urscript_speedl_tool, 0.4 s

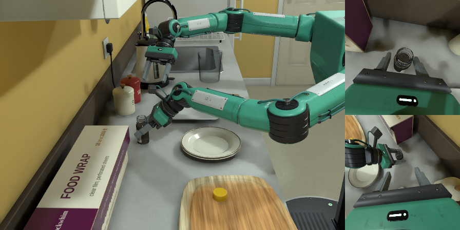R -82 449 1240, -29 70 -65, -92 -1 40, 68. L -132 590 1105, -76 64 9, 11 0 99, 64. Camera 642, -1 44 90, 100 3 0

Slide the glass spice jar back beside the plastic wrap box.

speedl(in_tool([0.000, 0.000, 0.000, 0.00, 0.00, 0.00]), a=5) # right
rq_move(98) # right
speedl(in_tool([0.004, -0.001, 0.000, 0.00, 0.00, 0.00]), a=5) # left
rq_move(252) # left
